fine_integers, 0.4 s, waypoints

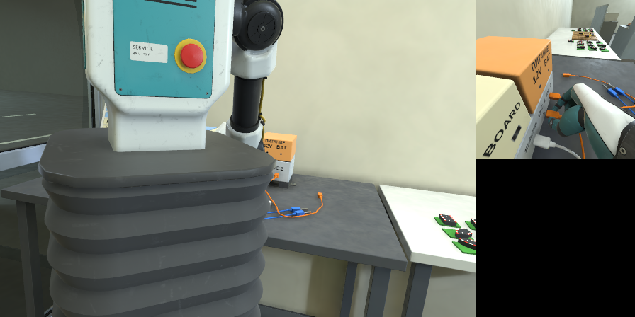R 476 -507 63, 41 -42 -81, -72 -70 0, 3, tips 15 35 124, 15 61 125, 6 45 62, -10 43 56, -22 42 51. Base. Camera -579 111 395, 88 -43 -23, -42 -90 6
47570,-50731,6301,25634,-10811,8278,289,1469,3507,12373,1546,6073,12524,648,4520,6227,-991,4323,5590,-2187,4170,5071,0,0,0

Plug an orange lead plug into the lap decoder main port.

47743,-50881,6348,25082,-11533,8137,0,2071,6423,11062,2149,3067,11122,648,4520,6327,-1003,4347,5580,-2136,4127,5138,-7,-21,0
